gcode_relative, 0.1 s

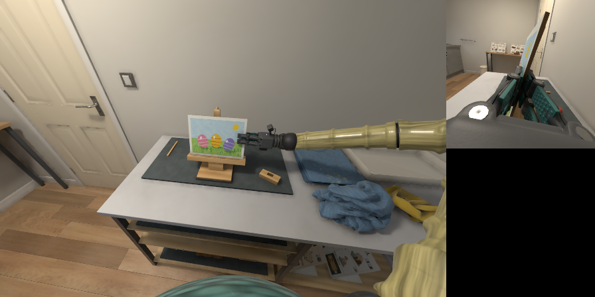R 716 -206 1018, 29 96 1, 94 -29 -19, 5. Base. Camera 136 -16 1409, 79 -14 -60, -17 -98 0

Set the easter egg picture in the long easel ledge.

G91 G1 X-0.5 Y0.3 Z-2.3 A-0.1 B0.1 C0.0 S0.0
